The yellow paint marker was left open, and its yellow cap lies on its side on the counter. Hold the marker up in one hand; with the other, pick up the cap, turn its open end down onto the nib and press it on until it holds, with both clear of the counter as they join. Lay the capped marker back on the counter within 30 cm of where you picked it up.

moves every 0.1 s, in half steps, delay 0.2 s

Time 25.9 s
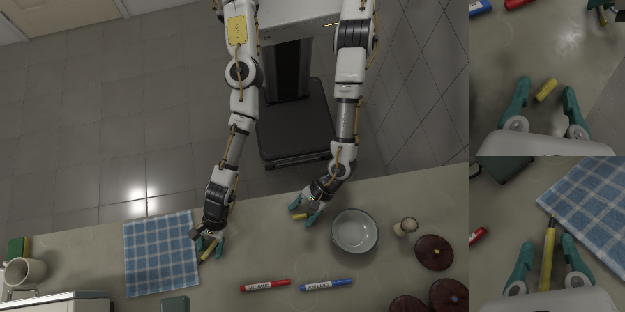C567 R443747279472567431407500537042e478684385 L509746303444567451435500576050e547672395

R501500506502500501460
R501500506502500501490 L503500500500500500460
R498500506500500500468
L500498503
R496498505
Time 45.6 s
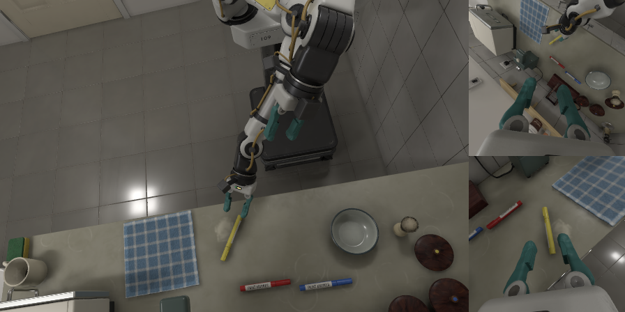C567 R465728303472564429407500537034e517655398 L499646321460581457583551520034e538613420

hold
hold
hold
hold
hold
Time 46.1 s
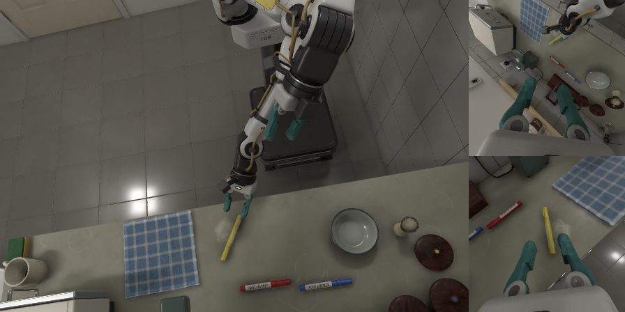C567 R465728303472564429407500537034e517655398 L499646321460581457583551520034e538613420

done
